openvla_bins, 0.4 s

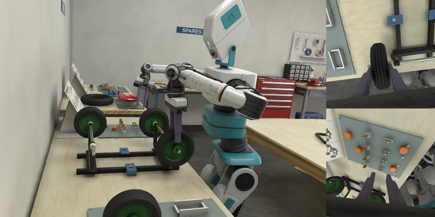R -137 -27 1782, -10 92 -37, 90 25 36, 34. L 49 114 1128, 1 97 24, -28 -22 93, 44. Base. Camera 533, 8 -97 -22

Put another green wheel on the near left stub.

128 128 128 128 128 128 67 127 127 133 128 128 128 68 128 128 128
